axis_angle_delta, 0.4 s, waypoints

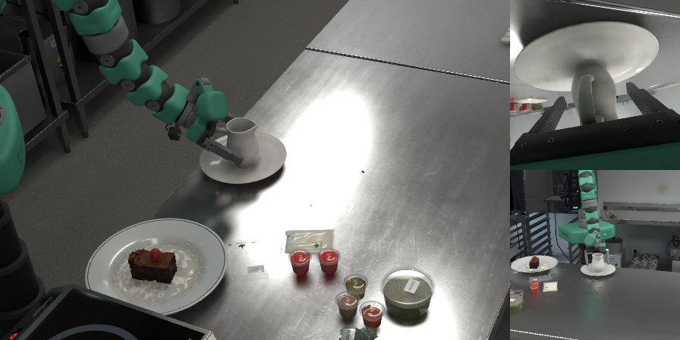R 615 -269 58, 73 -32 -60, 40 92 0, 110. Camera 286 -1801 1140, 18 78 -60, 95 -29 -9

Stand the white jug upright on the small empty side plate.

position: -3.4 1.4 3.2; rotation: 0.99 0.13 -0.01 0.5; gripper: 11.0
